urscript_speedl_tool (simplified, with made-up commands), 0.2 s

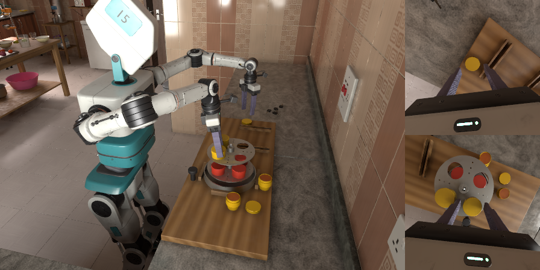R 60 637 959, 18 98 0, -5 1 -100, 71. L 244 726 1474, 0 100 0, 46 0 -89, 69. Base. Camera 832, -1 51 86, 100 1 0

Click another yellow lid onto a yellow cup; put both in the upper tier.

right: speedl(in_tool([0.007, 0.005, -0.040, 0.00, 0.00, 0.00]), a=5)
right: rq_move(114)
left: speedl(in_tool([0.000, 0.000, 0.000, 0.00, 0.00, 0.00]), a=5)
left: rq_move(117)
set_base([0.000, 0.000, 0.00])
